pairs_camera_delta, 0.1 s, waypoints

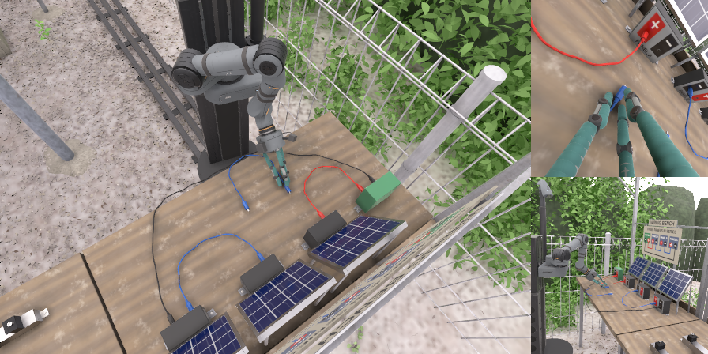R 74 17 1207, 32 91 25, 32 14 -94, 27. Base. Camera 1093, 4 -47 -88

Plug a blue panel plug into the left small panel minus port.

position x=+0 y=+4 z=+4 rotation rx=+0.4 ry=-0.2 rz=+0.1 grip=-27 | base forward=+0 left=+0 turn_left=+0.0
